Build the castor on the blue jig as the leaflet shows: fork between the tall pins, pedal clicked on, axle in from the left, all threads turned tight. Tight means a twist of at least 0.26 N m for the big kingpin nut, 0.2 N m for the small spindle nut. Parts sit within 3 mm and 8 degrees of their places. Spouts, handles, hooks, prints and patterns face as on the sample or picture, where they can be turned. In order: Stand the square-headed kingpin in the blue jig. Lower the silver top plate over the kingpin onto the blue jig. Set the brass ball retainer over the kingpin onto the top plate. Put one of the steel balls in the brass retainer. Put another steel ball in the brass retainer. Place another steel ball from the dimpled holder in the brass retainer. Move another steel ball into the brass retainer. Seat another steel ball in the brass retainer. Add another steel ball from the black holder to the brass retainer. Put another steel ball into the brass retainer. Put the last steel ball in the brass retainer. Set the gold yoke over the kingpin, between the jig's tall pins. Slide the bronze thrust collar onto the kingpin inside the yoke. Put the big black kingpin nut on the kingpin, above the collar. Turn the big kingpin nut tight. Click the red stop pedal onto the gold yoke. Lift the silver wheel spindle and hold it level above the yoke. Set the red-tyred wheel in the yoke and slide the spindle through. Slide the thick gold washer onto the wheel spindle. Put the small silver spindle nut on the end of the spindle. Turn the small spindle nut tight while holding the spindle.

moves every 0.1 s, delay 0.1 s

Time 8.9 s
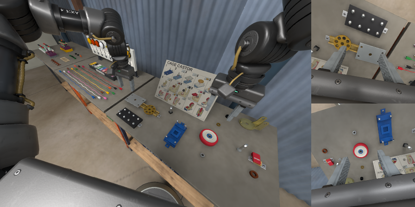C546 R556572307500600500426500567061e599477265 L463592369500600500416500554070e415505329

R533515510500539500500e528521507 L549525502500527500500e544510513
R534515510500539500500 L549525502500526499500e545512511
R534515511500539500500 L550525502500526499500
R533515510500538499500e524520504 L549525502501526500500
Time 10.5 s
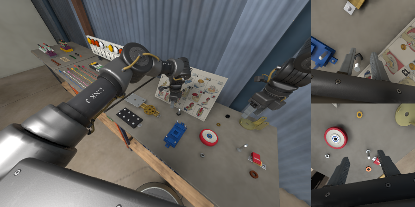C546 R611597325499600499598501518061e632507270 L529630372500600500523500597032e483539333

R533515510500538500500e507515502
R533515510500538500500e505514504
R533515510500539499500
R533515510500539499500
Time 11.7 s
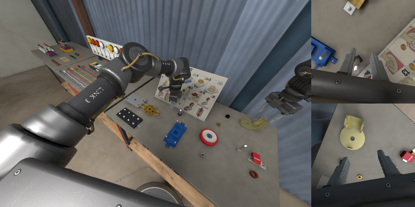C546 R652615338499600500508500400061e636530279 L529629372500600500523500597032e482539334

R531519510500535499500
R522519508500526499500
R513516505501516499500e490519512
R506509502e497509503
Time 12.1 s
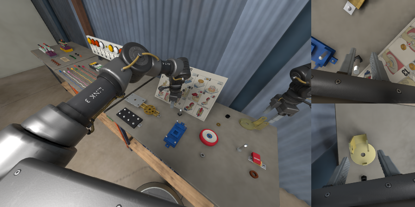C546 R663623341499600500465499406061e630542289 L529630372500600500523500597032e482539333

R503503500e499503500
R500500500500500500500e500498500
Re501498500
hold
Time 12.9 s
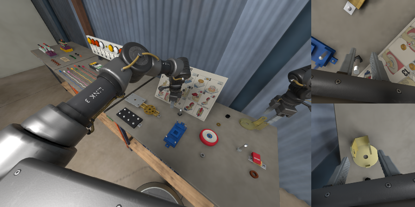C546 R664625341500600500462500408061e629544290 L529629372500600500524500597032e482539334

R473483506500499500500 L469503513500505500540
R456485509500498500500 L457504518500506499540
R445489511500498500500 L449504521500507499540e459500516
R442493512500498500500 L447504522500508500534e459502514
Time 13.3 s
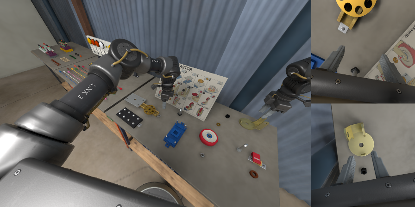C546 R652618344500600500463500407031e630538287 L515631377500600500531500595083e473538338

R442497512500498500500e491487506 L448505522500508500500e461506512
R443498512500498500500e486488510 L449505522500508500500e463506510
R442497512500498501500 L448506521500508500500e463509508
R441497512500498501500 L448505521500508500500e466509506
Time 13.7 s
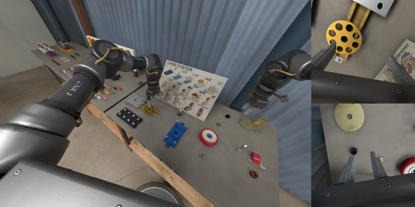C546 R628617349501600500466501406032e628533289 L494633386500600500542500591110e456540343

R441497512500498500500e476491517 L448505522500508500500e470509504
R442497511500498500500e472490518 L448505521500508501500e475508504
R443497511500498501500 L450507521500507501500e478510503
R442497512500497501500 L454509520501507500500e482512501
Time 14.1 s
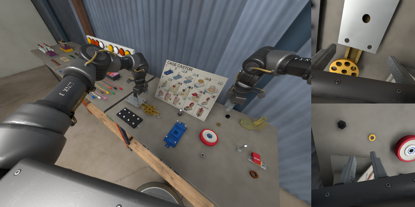C546 R604616354501600500468501405032e619529295 L473635395500600500552500586110e444543345

R443497512 L468512514501505500500e488515501
R443497512500498500500 L482513507500503500500
R443498512500498500500e458495518 L493508503
R443497512500498500500e455493516
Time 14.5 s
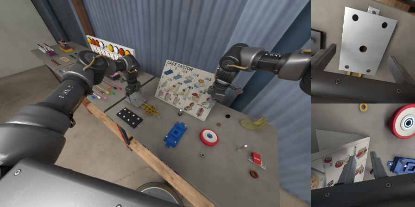C546 R580615359500600500471500404032e605529303 L461640400500600500557500582110e439549345

R442496511500498500500e453497515
R443498511500498500500e452502514
R445503511500498501500
R449511511500498501500
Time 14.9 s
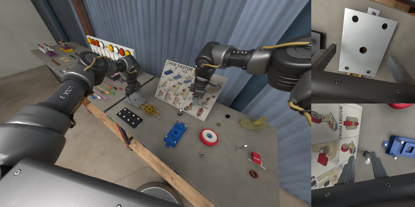C546 R557614364501600500474500403032e586528310 L461640400500600500557500582110e439550346

R466525508
R482536504500499500500
R494534501
R499525500
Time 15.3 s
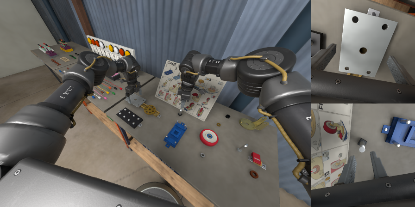C546 R544625366500600500476500403032e572536313 L461640400500600500557500582110e439549345

R501513500
hold
hold
hold
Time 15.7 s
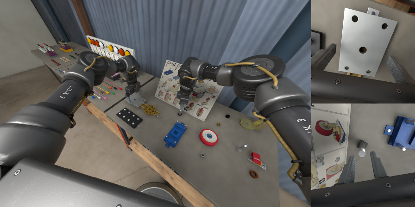C546 R544630367500600500476500403032e571541314 L461640400500600500557500582110e439549345

hold
R501504500
R502510500
R502518500
R502522501
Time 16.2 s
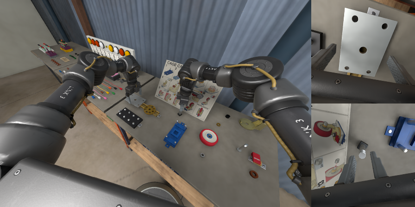C546 R544632367500600500476500403032e571542314 L461640400500600500557500582110e439549345

R501520501
R500514500
R500506500
R500502499
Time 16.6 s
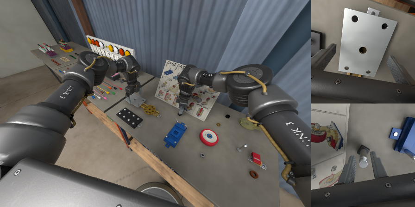C546 R545640367500600500476500403032e570547315 L461640400500600500557500582110e439549345

hold
hold
hold
R500500500500500500479
hold
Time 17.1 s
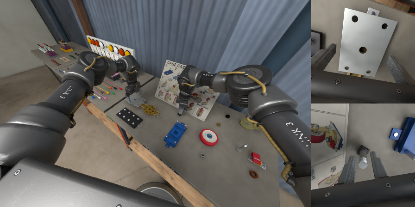C546 R545640367500600500476500403032e570548315 L461640400500600500557500582110e439549345

hold
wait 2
R500499500500500500495
R500495500
R500488500
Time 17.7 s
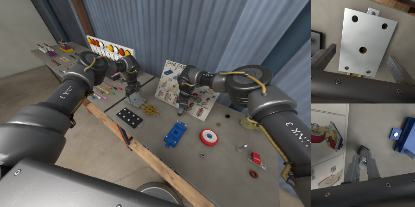C546 R545640367500600500476500403015e570548315 L461640400500600500557500582110e439549345

R498477493501498500500
R494466482500495500500
R490464469500492500500
R486471458500489500500
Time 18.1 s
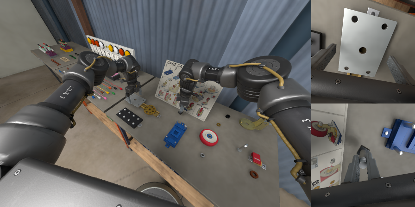C546 R543630362500600500480500402015e574541314 L461640400500600500557500582110e439549345

R483479450500487500500
R483484448499486500500e516481493
R483488448499486500500
R482494449499486500500
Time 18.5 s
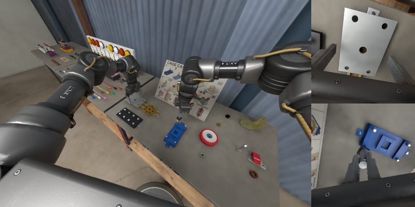C546 R536621343500600501499501400015e584532311 L461640400500600500557500582110e439549345

R485508458499489500500
R491526473499493500500
R496534488
R499530496
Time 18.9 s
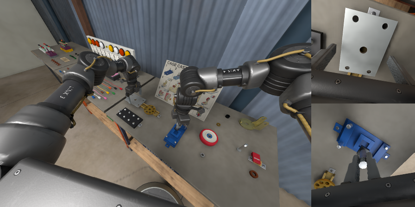C546 R532627329500600501512500401015e585533311 L461640401500600500557500582110e439549346

R500518500
hold
hold
R500499499
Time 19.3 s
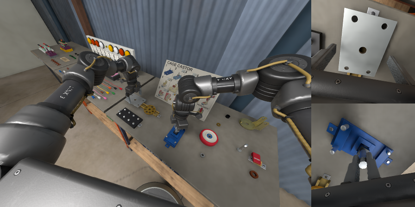C546 R531634328500600500512500401015e584539312 L461640400500600500557500582110e439549345

hold
hold
R501502501
R502504501500499500500
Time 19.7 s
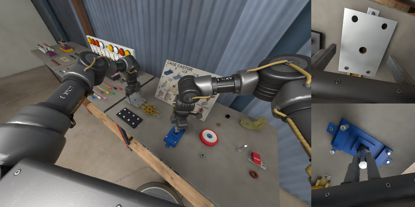C546 R531634328500600500512500401015e584539312 L461640400500600500557500582110e439549345

R502505500
R501504500
R500503500
hold
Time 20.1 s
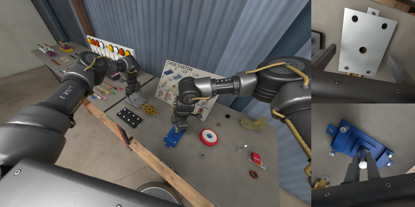C546 R532636328500600500513500401015e585540312 L461640400500600500557500582110e439549345

hold
hold
R500501500 L499505500
R500503500 L497511500
R499504500500501500500 L498515500
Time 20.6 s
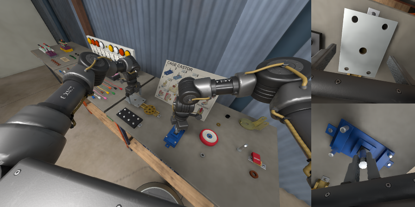C546 R532636328500600500513500401015e585541312 L460641401500600500557500582110e439550346

R499503500e499498500 L499514500
R500502499 L500509500
hold
hold
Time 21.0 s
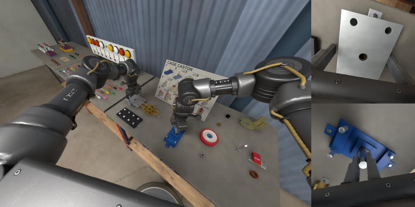C546 R532637328500600500512500401015e584541312 L460646401500600500557500582110e440553345

hold
R500500500500500500511 L500500500500500500479
hold
hold
hold
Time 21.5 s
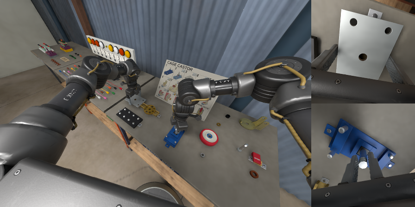C546 R532637328500600500512500401026e584541312 L460646401500600500557500582098e440554345

R500496500 L501496499500501500500
R500488500 L502489497
R504476500500500500534 L510482490501506500500
R512465499500501500500 L522478478501514500500
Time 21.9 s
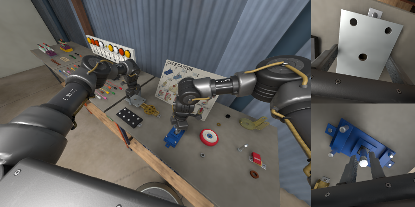C546 R532635328500600500512500401026e584539312 L460645400500600500558500582099e439552345

R526465500500503500500 L532478467500520500500
R542477502500505500500 L537482462500523500500
R553490505500506500500 L539487461500525500500
R557497506500506500500e543495482 L540490461499526500500
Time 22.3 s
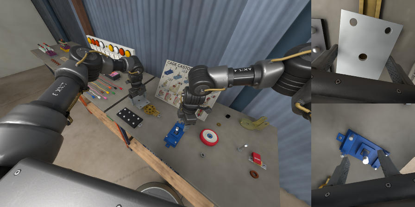C546 R542623329500600500508500400060e594531308 L472638389500600501576500565099e436544345

R557498506500506500500 L540489461499525500500
R556498505500506500500 L539489461500524500500
R556499504500506500500 L539489460500525500500
R557499504500506500500 L538489460499525500500e523488497
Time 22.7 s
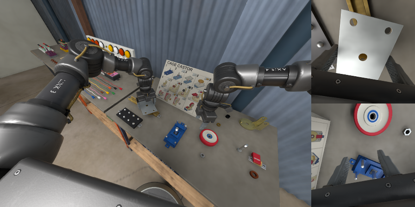C546 R565623332500600500499500400060e612530300 L488635373500600501594500533099e440539344

R557499505500506500500 L539489461499525500500e526488496
R556499505500506499500 L539489461500525500500e530486494
R555498505500507499500 L538490461500525500500e532488493
R556498505500507499500 L538490460500525500500e533490492
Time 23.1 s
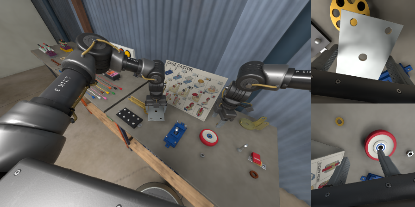C546 R587622334500600500491500400060e625531290 L503631357500600500600500498099e450534343

R556498505500506500500 L538489461499524500500e534489490
R557499505500506500500 L539490460499525500500e536489488
R557499505501506500500 L538492462500524500500e538492486
R556499505501506499500 L537496463500523499500e537494485
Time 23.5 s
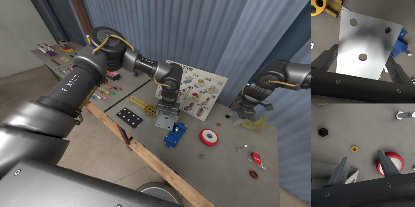C546 R611622336499600500482499402060e633531283 L519628341499600500593501463099e465530339

R555498505500506499500 L529502470500519499500
R555498505500507499500 L517508481500512500500
R555499506500507499500 L507509492500505500500
R555499506500506499500e495504507
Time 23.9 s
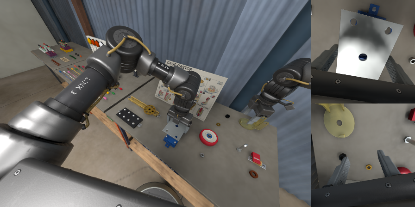C546 R634621339500600500473500404060e636533280 L531629329500600501580501439099e478530334

R555499506500506500500e490507513 L500499500
R554501505500506500500
R543505505501505499500
R527510504
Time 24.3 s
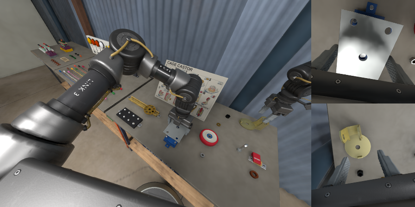C546 R657621340499600499464499407060e632537285 L532630328500600500579500439099e479531334

R513509502500501499500
R505505500
hold
L499498499500501500500
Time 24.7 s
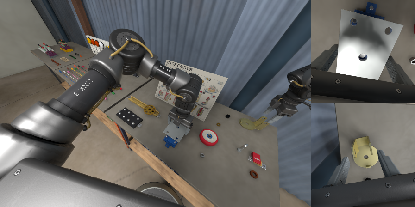C546 R665624341500600500462500407060e628543290 L532630328500600500579500439099e478531333

hold
L500498500
hold
L499500500
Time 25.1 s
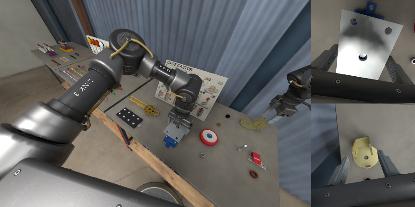C546 R665625342500600500462500407060e628543290 L532631328500600500579500438099e479531334

L499502500
L499502500
L499501500
L499500499500499500500
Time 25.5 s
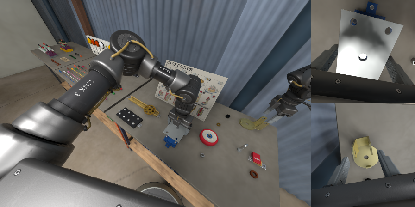C546 R665625342500600500462500407060e628543290 L532632329500600500578500438099e479532334

L500499499
hold
hold
hold
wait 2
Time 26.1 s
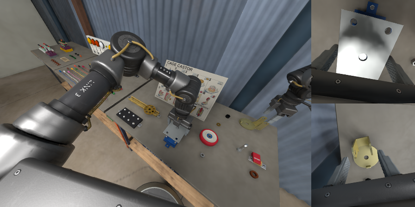C546 R665625342500600500462500407060e628543290 L532632329500600500579500439099e479532334

L499497499
hold
L499497500
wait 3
L500503499
L500509499
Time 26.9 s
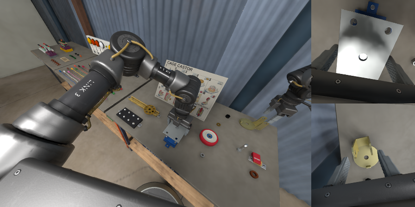C546 R665625342500600500462500407060e628543290 L532632329500600500579500439099e479532334

L499515499
L499518500
L500520500
L500518499
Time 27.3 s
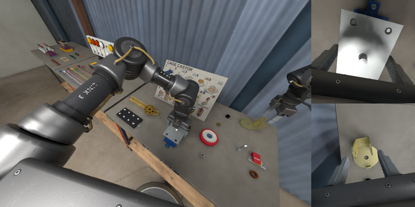C546 R665625342500600500462500407060e628543290 L532639329500600501579500439099e479537335

L500512499
L500506499500501499500
hold
L499499500500500500500
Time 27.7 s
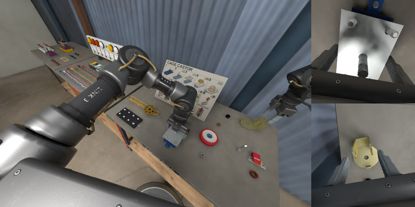C546 R665625342500600500462500407060e628543290 L532645329500600500579500438099e480542335

hold
hold
L500500499500500499510
hold
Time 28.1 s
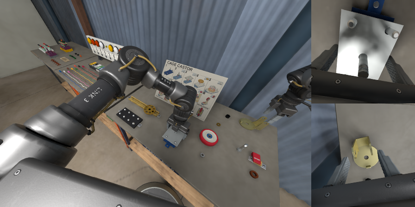C546 R665625342500600500462500407060e628543290 L532645329500600500579500438099e481542335

hold
L499500500501500500500
L500499500
L500493500
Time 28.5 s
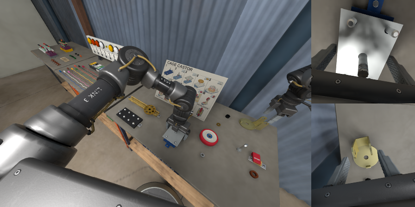C546 R665625342500600500462500407060e628543290 L532645329500600500579500438109e480542335

L500484500
L499470500
L498459502
L489460512
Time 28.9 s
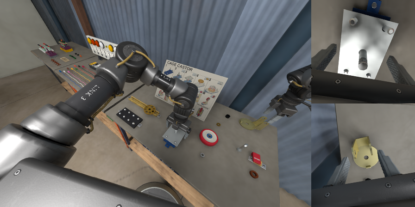C546 R665625342500600500462500407060e628543290 L532639329500600500579500438109e479537335

L479470523499501500492
L470485532e469484508
L465498538
L464505539500501500500
